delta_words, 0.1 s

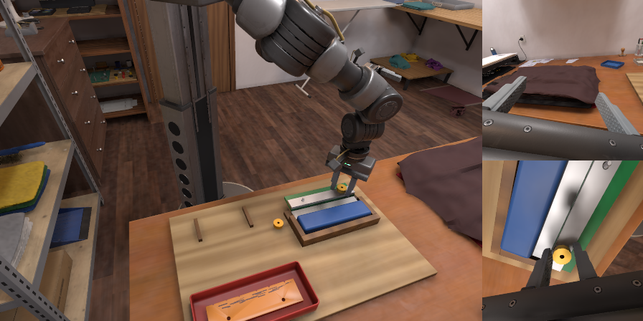R 284 549 538, 0 100 0, -81 0 59, 33. L 497 396 871, 59 7 -81, -77 37 -52, 110. Base. Camera 1364, 0 64 77, 100 0 0

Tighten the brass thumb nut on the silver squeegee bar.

R left 1 up 1 ccw 11 close 19 L right 0 B500500500
